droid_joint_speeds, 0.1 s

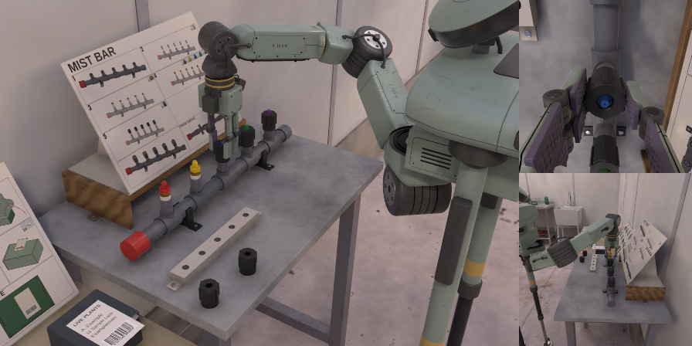R joints 50 115 -73 104 -61 99 149, 663 63 127, 0 0 -100, 100 1 0, 35. Torso joints 577. Base. Camera -69 1019 798, 47 -71 -53, -83 -55 0

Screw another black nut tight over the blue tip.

[0.00, 0.06, -0.03, -0.01, 0.03, -0.02, 0.27, 0.79, -0.001, 0.000, 0.000, 0.00]
